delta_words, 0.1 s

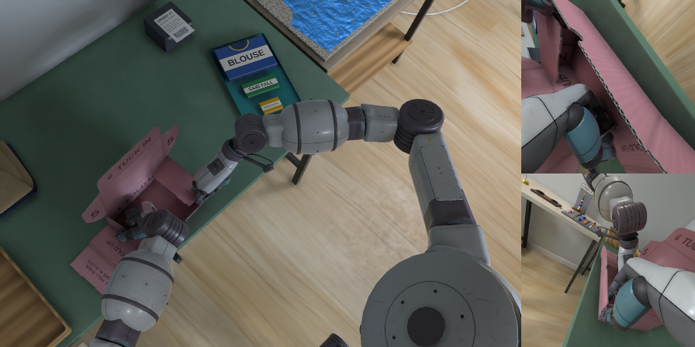R 10 1445 547, -12 99 -8, -80 -15 -59, 6, tips 19 39 151, 24 76 153, 9 56 79. L -227 1494 454, -79 60 -14, -19 -46 -87, 1, tips 23 -36 137, 29 -59 131, 9 -56 79. Base. Camera 1509, 11 91 39, 99 -11 0

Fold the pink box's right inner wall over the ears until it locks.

R left 1 away 5 ccw 6 tipright 3 close 1t503497501i500504501m500499508 L down 13 near 1 tipnear 2 tipleft 1 close 1t503483492i500500500m500500500 B500500500
